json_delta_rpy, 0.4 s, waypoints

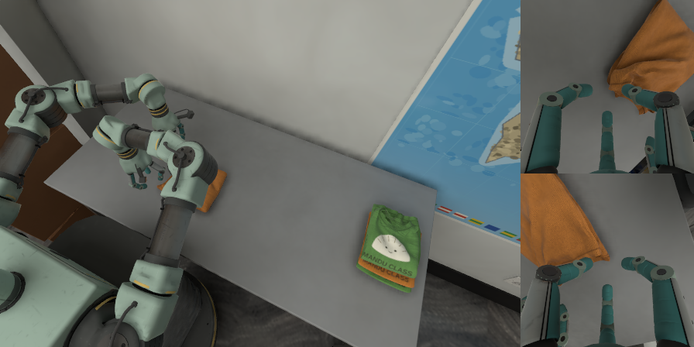R 425 110 90, 5 -9 -99, -43 90 -10, 49, tips 0 -33 146, 28 16 147, -28 16 147. L 585 111 90, -5 -21 -98, -36 -91 21, 49, tips 0 33 146, 28 -17 146, -28 -16 146. Base. Camera 146 -418 888, 49 21 -85, 43 -90 3

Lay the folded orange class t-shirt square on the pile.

{"right": {"position": {"x": 6.3, "y": -16.2, "z": -24.1}, "rotation": {"roll": 0.1, "pitch": 0.9, "yaw": 26.2}, "thumb": {"thumb_x": 0.0, "thumb_y": 0.7, "thumb_z": -0.2}, "index": {"index_x": 0.8, "index_y": 0.1, "index_z": -0.8}, "middle": {"middle_x": -0.2, "middle_y": 0.6, "middle_z": -0.2}}, "left": {"position": {"x": -6.5, "y": -16.4, "z": -23.9}, "rotation": {"roll": 5.0, "pitch": -1.4, "yaw": -22.5}, "grip": 0.34, "thumb": {"thumb_x": 0.0, "thumb_y": 0.1, "thumb_z": -0.1}, "index": {"index_x": 0.6, "index_y": -0.3, "index_z": 0.1}, "middle": {"middle_x": 0.0, "middle_y": 0.1, "middle_z": 0.1}}, "base": {"forward": 0.0, "left": -0.2, "turn_left": 0.0}}
